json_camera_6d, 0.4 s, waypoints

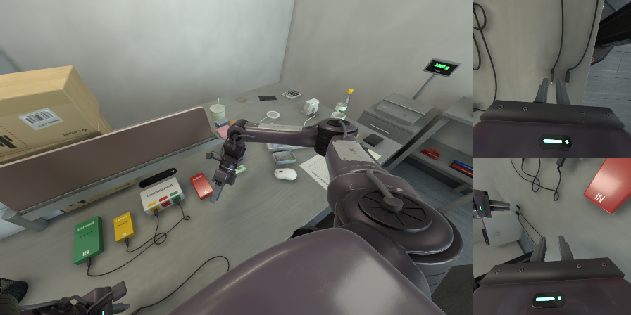R -85 159 614, -38 92 10, 21 -2 98, 25. L -306 425 428, 12 62 78, 53 62 -58, 15. Base. Camera 667, 0 -68 -73
{"right": {"position": [-0.085, 0.159, 0.614], "rotation": [-0.902, -0.388, 0.188, 0.211, -0.017, 0.977], "gripper": 0.025}, "left": {"position": [-0.306, 0.425, 0.428], "rotation": [0.840, -0.481, 0.253, 0.530, 0.621, -0.578], "gripper": 0.015}, "base": [0.000, 0.000, 0.000]}

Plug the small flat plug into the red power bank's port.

{"right": {"position": [-0.085, 0.159, 0.614], "rotation": [-0.902, -0.388, 0.188, 0.210, -0.016, 0.977], "gripper": 0.025}, "left": {"position": [-0.319, 0.456, 0.448], "rotation": [0.841, -0.478, 0.255, 0.530, 0.628, -0.570], "gripper": 0.015}, "base": [0.000, 0.000, 0.000]}
